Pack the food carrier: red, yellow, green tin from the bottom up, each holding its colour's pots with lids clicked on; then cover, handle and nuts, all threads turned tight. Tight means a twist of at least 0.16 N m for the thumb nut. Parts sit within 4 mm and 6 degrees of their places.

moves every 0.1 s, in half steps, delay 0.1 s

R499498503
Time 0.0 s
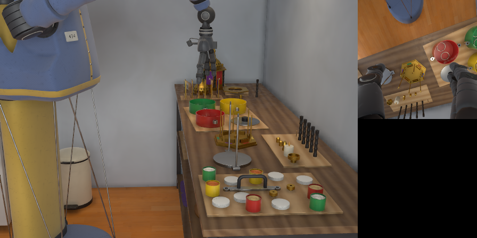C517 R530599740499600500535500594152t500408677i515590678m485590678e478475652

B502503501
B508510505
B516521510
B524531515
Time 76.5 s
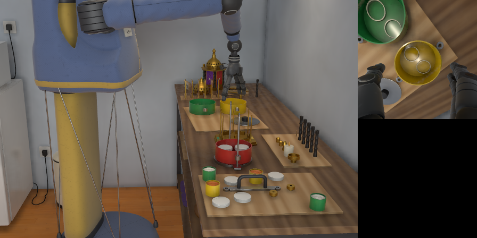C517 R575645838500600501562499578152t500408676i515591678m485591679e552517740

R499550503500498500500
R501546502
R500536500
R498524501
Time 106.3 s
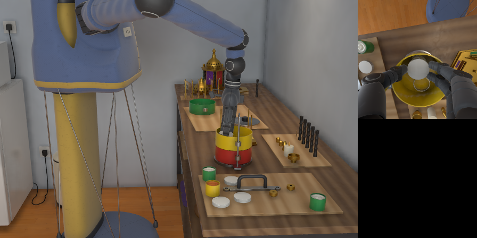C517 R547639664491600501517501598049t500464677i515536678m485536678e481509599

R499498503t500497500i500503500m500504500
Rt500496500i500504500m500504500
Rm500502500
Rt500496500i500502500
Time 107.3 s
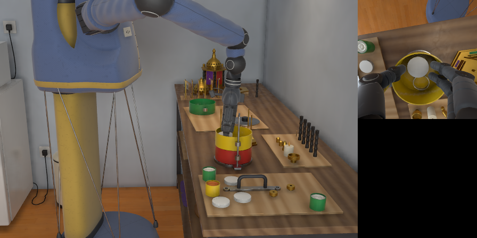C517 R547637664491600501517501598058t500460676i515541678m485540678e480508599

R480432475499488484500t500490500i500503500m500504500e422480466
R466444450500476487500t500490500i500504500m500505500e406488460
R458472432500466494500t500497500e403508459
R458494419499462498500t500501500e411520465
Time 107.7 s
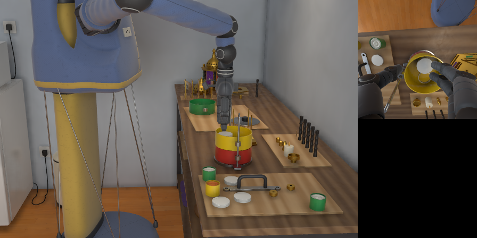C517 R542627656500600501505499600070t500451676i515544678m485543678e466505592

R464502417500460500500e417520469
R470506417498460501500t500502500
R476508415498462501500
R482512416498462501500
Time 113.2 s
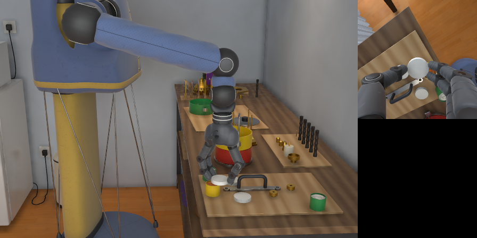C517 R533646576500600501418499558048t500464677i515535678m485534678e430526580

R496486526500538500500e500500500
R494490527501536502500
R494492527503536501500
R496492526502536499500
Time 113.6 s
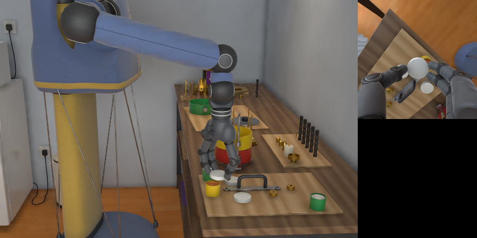C517 R532644581499600501437499578048t500464677i515535678m485534678e429525580

R496492526500536500500
R496492526500536500500
R497498524500530500500
R496506520500524500500
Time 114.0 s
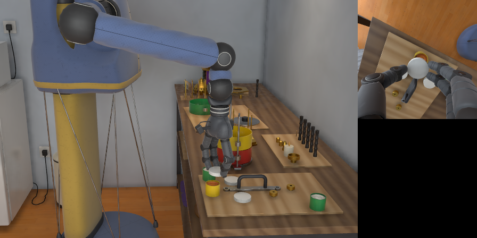C517 R531643586500600501460499592048t500464677i515535678m485534678e428526580

R498512513500516500500
R498514507502510499500
R499508504
R497500503
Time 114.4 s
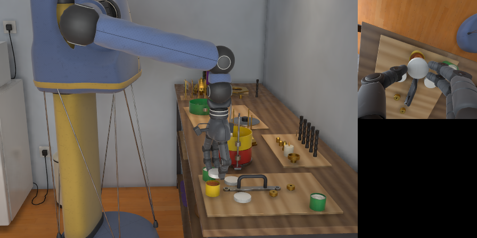C517 R531647588500600502470498595048t500464677i515535678m485534678e429527580

hold
hold
hold
hold
R499496503498500501500
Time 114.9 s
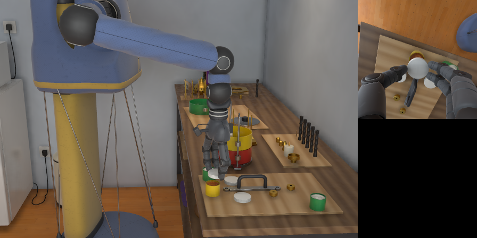C517 R531646588500600502470498595048t500464677i515535678m485534678e428527580

hold
R499496503
hold
R498498501
R491508497
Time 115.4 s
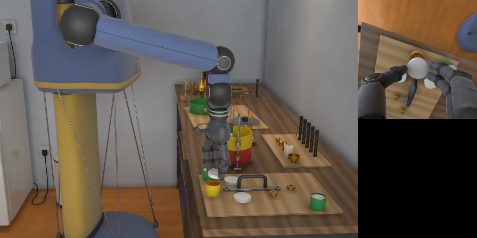C517 R531646588499600501470499595048t500464677i515535678m485534678e429527580

R481518491
R481522491
R489522497
R496518501
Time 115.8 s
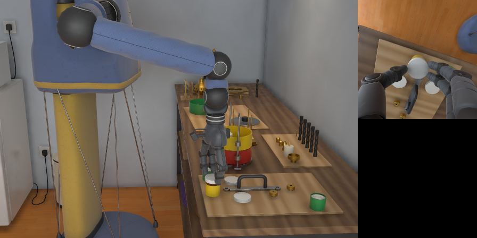C517 R528651586499600501470499595048t500464677i515535678m485534678e427529580

R499514503
R499510503e506498500
R499510503
hold
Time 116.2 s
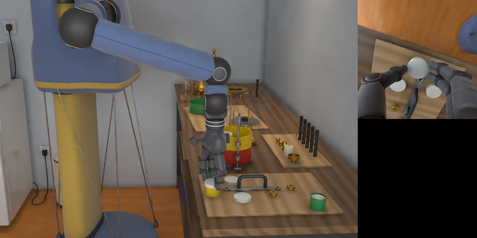C517 R528654586499600501470499595048t500464677i515535678m485534678e428529580

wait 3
Rt500503499i500498500m500498500
Rt500499500i500499500m500499500
Rt500498500i500501500m500501500
Rt500497500i500503500m500503500
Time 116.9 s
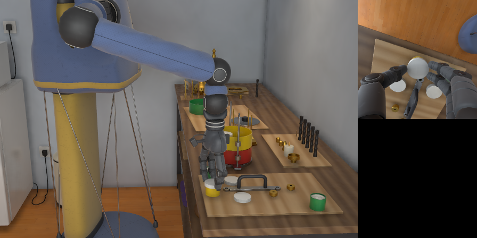C517 R528655586500600501470499595049t500463677i515536678m485535678e428529580

Rt500496500i500504500m500504500
Rt500497500
Ri500501500
hold
R499488503
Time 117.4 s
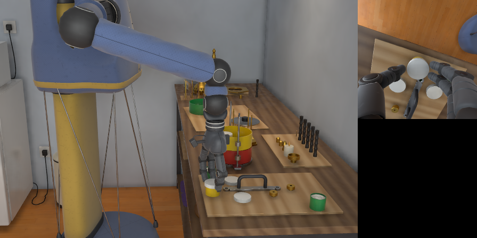C517 R528655586499600501470499595057t500460677i515539678m485538678e428529580

R499476503
R497474503t500509500i500491500m500491500
Rt500512500i500488500m500488500
R499494503t500505500i500497500m500497500
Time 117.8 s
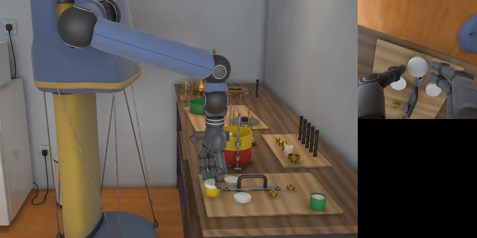C517 R528652586500600501470499595049t500464677i515535678m485535678e427529580

Rt500504499i500496499m500496499
Rt500504500i500496500m500496500
Rt500503499i500497499m500497499
Rt500505499i500496499m500496499
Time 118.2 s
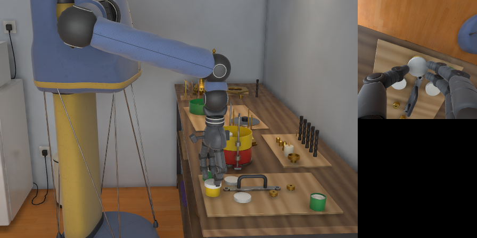C517 R528652586499600501470499595037t500470676i515530678m485529678e427529580

Rt500505499i500496499m500496499
Rt500505499i500496500
Rt500499501i500500501m500500501
R498502501t500497501i500501501
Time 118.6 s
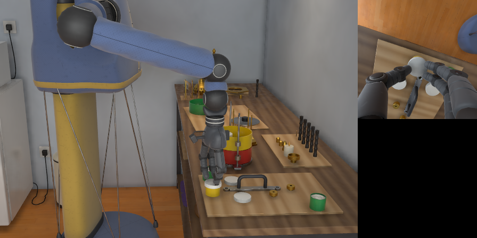C517 R528652586500600501470499595027t500475675i515525677m485525677e427529580

R499510503
R499518503
R498528501
R498534501i500502501
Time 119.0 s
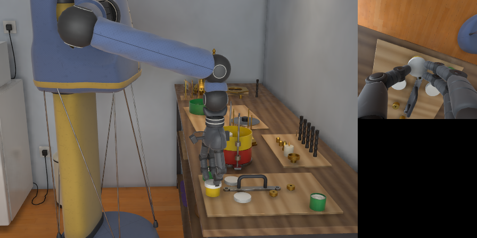C517 R528652587499600501470499595029t500473676i515525677m485525677e428529580

R498538501t500499501i500502502m500502502
R497538499t500501500i500502501m500501501
R497538499t500504499i500499501m500499501
R497530499t500507498i500497500m500497500
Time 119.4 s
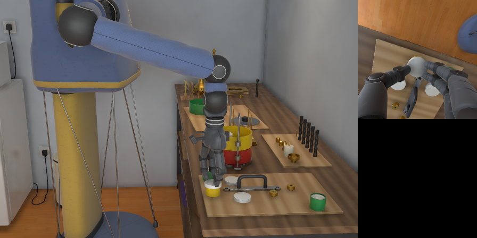C517 R528653587500600502470498595030t500473676i515525676m485525676e428529580

R497512499t500507499
R498498501
R498488501
R497484503
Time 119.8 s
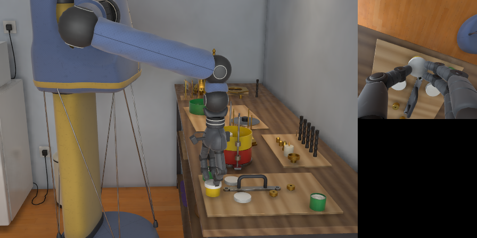C517 R529652586499600502470498595024t500477675i515523676m485524676e428529580

R495484506t500501500i500500501
Rt500497501i500502501m500502501
R497494505t500489502i500509502m500509502
R499498503t500481502i500517502m500517502
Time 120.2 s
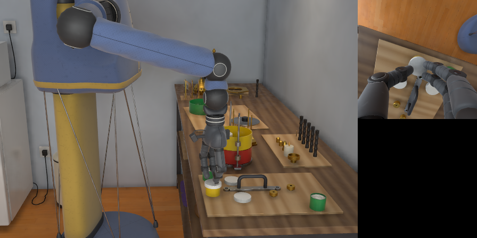C517 R528651586500600501470499595023t500478675i515523677m485523677e426529580

Rt500480501i500518501m500518501
hold
hold
hold
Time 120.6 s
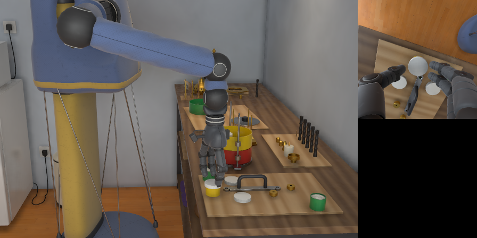C517 R528651586499600501470499595060t500458677i515540678m485540678e426529580

hold
hold
hold
R499510503
R501522502e510500499
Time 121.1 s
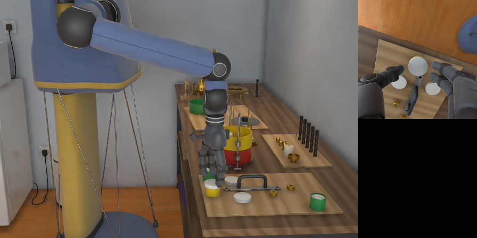C517 R528651586500600501470499595064t500456676i515543678m485542678e426529580

R501522502
R501512504
hold
R497498503
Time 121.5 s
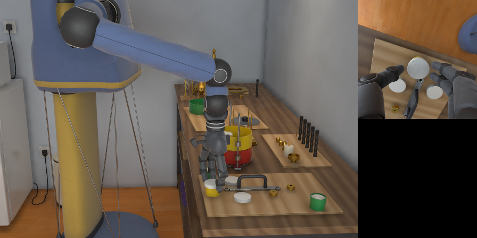C517 R528656586499600501470499595064t500456676i515543678m485542678e428529580

Rt500504500i500496500m500496500
Rt500512500i500488500m500488500
Rt500512500i500488500m500488500
Rt500512500i500487500m500488500
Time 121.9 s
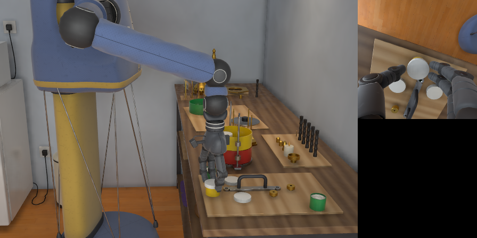C517 R528656586499600501470499595049t500464677i515535679m485535678e428529580

Rt500501499i500499499m500500499
Rt500504498i500497498m500498498
Rt500507497i500495498m500496498
Rt500508498
R499492503i500493498m500494499
